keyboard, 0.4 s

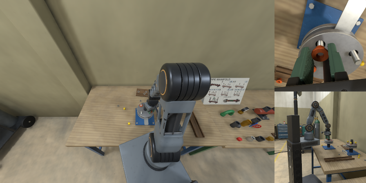R 105 625 369, -1 100 0, -87 -1 -50, 27. Base. Head -21 48. Camera 1610, 0 74 67, 100 0 0

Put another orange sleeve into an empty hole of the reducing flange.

> f10 x27
